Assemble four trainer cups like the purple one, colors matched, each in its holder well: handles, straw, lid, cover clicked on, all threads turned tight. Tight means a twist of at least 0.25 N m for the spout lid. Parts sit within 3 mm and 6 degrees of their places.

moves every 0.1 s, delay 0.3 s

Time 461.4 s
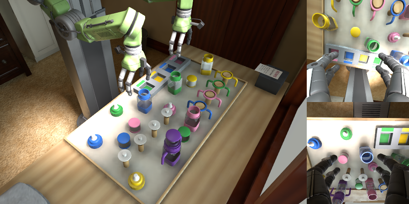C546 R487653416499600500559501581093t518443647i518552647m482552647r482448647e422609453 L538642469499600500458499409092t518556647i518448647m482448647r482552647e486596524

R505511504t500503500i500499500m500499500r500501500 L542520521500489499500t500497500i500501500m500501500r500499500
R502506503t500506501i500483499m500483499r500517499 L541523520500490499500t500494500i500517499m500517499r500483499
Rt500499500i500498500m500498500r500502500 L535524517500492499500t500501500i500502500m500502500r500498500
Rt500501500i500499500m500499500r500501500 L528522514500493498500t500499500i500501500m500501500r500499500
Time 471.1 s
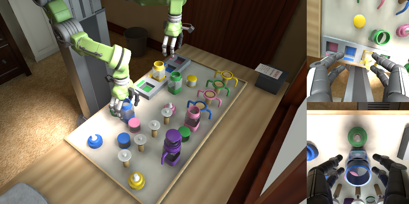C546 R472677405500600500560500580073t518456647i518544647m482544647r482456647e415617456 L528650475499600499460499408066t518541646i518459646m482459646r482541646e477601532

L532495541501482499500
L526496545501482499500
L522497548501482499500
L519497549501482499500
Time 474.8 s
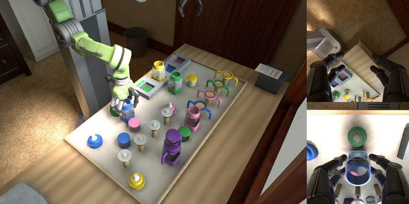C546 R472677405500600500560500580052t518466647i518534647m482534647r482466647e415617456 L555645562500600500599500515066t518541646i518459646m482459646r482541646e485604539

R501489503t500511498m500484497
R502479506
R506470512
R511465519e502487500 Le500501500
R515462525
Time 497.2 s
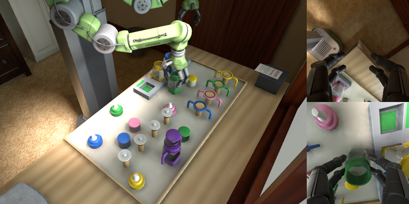C546 R528676450500600500434500575051t518466646i518533647m482534646r482467646e452624455 L555661562500600500599500516061t518539646i518461646m482462646r482538646e485619539

R483456500500498500500 L516499458499491500500
R478453500500497501500e496491500 L518498455499490500500e514498494
R471459500500495501500 L518499453499490500500
R463470500500494500500 L518499452500490499500
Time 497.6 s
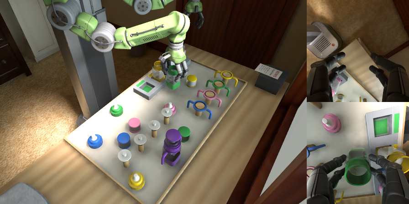C546 R524663449501600500432500574051t518466646i518533647m482534647r482467646e449620455 L560661549499600501597500525061t518539646i518461646m482462646r482538646e488620537

R456489499500493501500 L517500452500489499500
R457514499500493501500 L517500452499489499500
R464531499500495501500 L518501453499490499500
R474535499500496501500 L519503453499490499500
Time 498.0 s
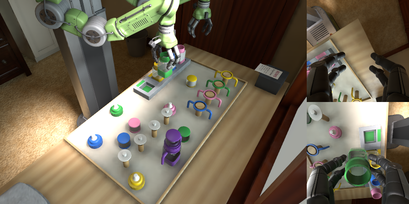C546 R511648449502600500427501568051t518466646i518533647m482534647r482467646e436614456 L569661529499600501592500540061t518539646i518461646m482462646r482538646e496620533

R483531499500497501500 L520505453499490500500
R488524500 L520506453499490500500
R491516500500499501500 L518507453499490499500
R494509500 L517508454499490499500
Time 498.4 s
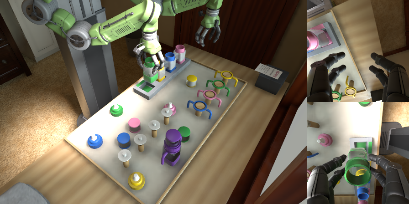C546 R497660449501600500422501562051t518466646i518533647m482534647r482467646e423624457 L577662508499600501584500554061t518539646i518461646m482462646r482538646e507621526

R497504500 L517509454499489499500
R498501500 L518511455499489499500
R499500500 L517511458499491499500
Re493477500 L515511463499492499500
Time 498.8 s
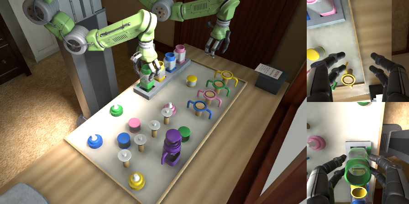C546 R494666449500600500421500561051t518466646i518533647m482534647r482467646e421627457 L584666489499600501576501565061t518539646i518461646m482462646r482538646e515619518

Re493470501 L512509470499493499500e509494489
L509507478499495499500
L505504486499497499500
L502503493
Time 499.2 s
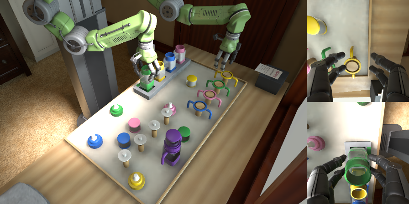C546 R494667449500600500421500561051t518466646i518533647m482534647r482467646e420623458 L592672469499600501565500576061t518539646i518461646m482462646r482538646e526614506

L501501497
hold
hold
hold
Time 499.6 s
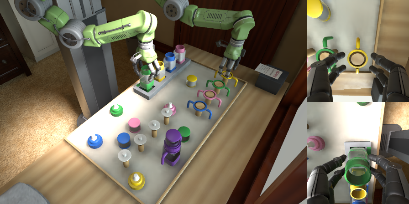C546 R494667449500600500421500561051t518466646i518533647m482534647r482467646e419619458 L594674463499600500562500579061t518539646i518461646m482462646r482538646e528611503

R499506501 L499505501e501506499
R499513501500501499500 L499511500
R500514501 L499510500
R500512501500501500500 L500505500500499499500
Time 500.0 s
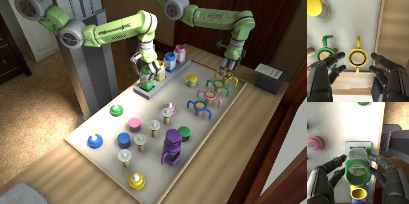C546 R494667449500600500421500561051t518466646i518533647m482534647r482467646e419620458 L594674463500600500562501578061t518539646i518461646m482462646r482538646e528611503

R499510500 L499504501
R499506500 L498501501500500500500
R499503500
L499499500
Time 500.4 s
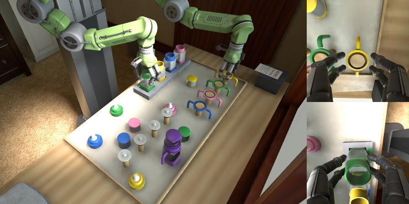C546 R494673449500600500422500563051t518466646i518533647m482534647r482467646e418623458 L595678463500600500561500579061t518539646i518461646m482462646r482538646e528613503

hold
R499500500
hold
hold
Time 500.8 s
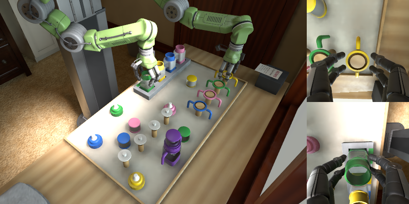C546 R494675449500600500422500563051t518466646i518533647m482534647r482467646e418624458 L595679463500600500561500579061t518539646i518461646m482462646r482538646e528613503

hold
hold
R499500501
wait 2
Rt500508499i500488498m500488498r500512498 Lt500497500i500503500m500503500r500497500
Rt500503500i500496500m500496500r500504500 Lt500492500i500508500m500508500r500492500
Rt500499500i500501500m500501500r500499500 Lt500488500i500512500m500512500r500488500
Rt500499500i500501500m500501500r500499500 Lt500488500i500512500m500512500r500488500
Rt500499500i500502500m500502500r500499500 Lt500499500i500502500m500502500r500499500
Rt500498500i500502500m500502500r500498500 Lt500495498i500509498m500509498r500493498
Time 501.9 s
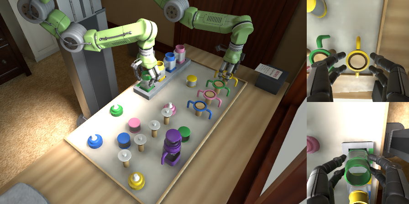C546 R494675449500600500422500563052t518465647i518534647m482534647r482466647e418624458 L595679463500600500561500579051t518533647i518466646m482466646r482534646e528613503

Rt500495500i500506500m500506500r500495500 Lt500489496i500517495m500517495r500485495
Rt500495500i500506500r500494500 Lt500486496i500519495m500519495r500481495
Lm500518495
Rr500498500 Lr500483496
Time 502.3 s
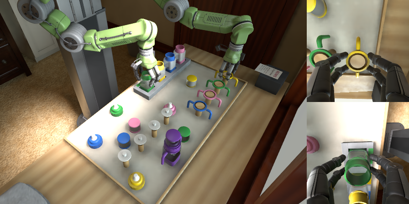C546 R494675449500600500422500563057t518463646i518536647m482537647r482464646e418624458 L595679463500600500561500579045t519530647i518469646m482470646r482530646e528613503

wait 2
R499499500 L499498501
L499495501
L498491500
L497483500
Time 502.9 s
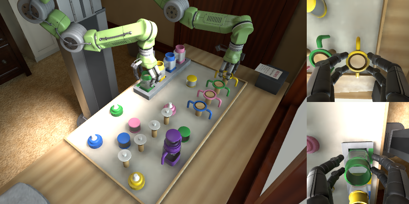C546 R494675449500600500422500563066t518459647i518541647m482541647r482459646e418624458 L595678463500600500561500579043t519529646i518470646m482471646r482529646e528613503

L495475500
R499499500 L489467501
R499496500 L481462501
R499487501 L471462501
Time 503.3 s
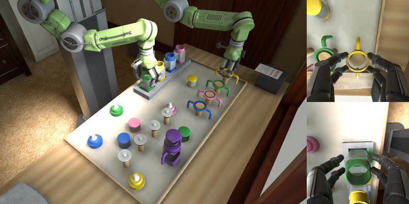C546 R494675449500600500422500563066t518459647i518541647m482541647r482459646e418624458 L594672463500600500561500579043t519529646i518470646m482471646r482529646e528613503

R498476500 L463466502
R498465494 L456472502
R497460486 L452478502
R495466471 L450484502
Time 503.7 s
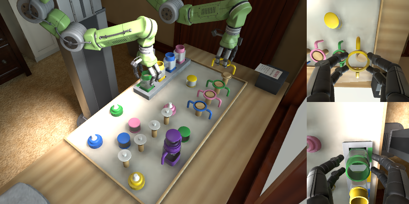C546 R494671449500600500422500563066t518459647i518541647m482541647r482459646e418623458 L585658464501600499561500579043t519529646i518470646m482471646r482529646e523616504

R493476457 L448488502501499501500
R492486450 L447491502
R491492447 L448494502
R491497446 L448497502
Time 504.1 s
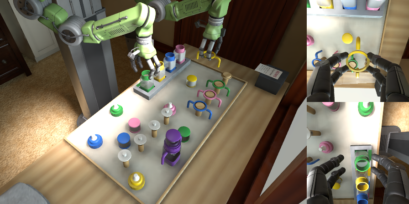C546 R492655437500600500422500563066t518459647i518541647m482541647r482459646e421614456 L561648465501600499561500579043t519529646i518470646m482471646r482529646e505614510

R492500446 L447498503
R492502446 L447499503
R492503446499499500500 L447501503
R492506446 L448506503e475499522
